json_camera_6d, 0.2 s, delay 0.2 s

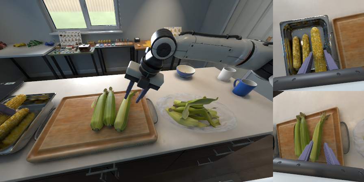R -20 31 438, -34 60 72, 93 35 16, 44. L -542 88 386, -1 58 81, 99 -8 8, 42. Base. Head -12 41. Camera 453, 0 -75 -66
{"right": {"position": [-0.020, 0.031, 0.438], "rotation": [0.159, -0.724, 0.671, 0.925, 0.347, 0.155], "gripper": 0.044}, "left": {"position": [-0.542, 0.088, 0.386], "rotation": [-0.111, -0.809, 0.577, 0.994, -0.082, 0.076], "gripper": 0.042}, "base": [0.000, 0.000, 0.000], "head": [-0.208, 0.716]}

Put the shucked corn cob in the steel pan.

{"right": {"position": [-0.028, 0.033, 0.439], "rotation": [0.169, -0.721, 0.672, 0.918, 0.364, 0.160], "gripper": 0.044}, "left": {"position": [-0.549, 0.090, 0.388], "rotation": [-0.110, -0.811, 0.574, 0.994, -0.076, 0.084], "gripper": 0.032}, "base": [0.000, 0.000, 0.000], "head": [-0.210, 0.716]}
